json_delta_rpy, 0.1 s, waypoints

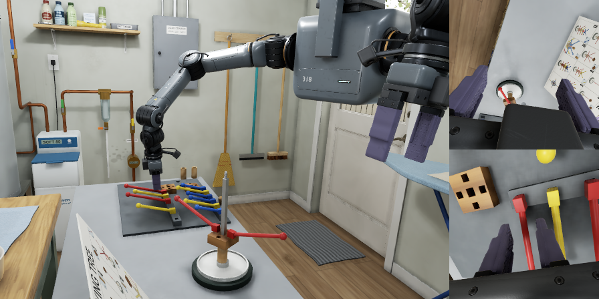R 402 -518 79, -15 -14 -98, 41 89 -20, 32. L 522 413 434, 12 -10 -99, 98 -15 14, 94. Base. Camera 1037 610 550, -64 -73 -24, -76 65 4

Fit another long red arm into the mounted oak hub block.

{"right": {"position": {"x": -3.2, "y": -2.7, "z": -17.0}}, "left": {"position": {"x": 0.0, "y": -0.5, "z": 0.1}}, "base": {"forward": 0.2, "left": -0.3, "turn_left": 0.0}}
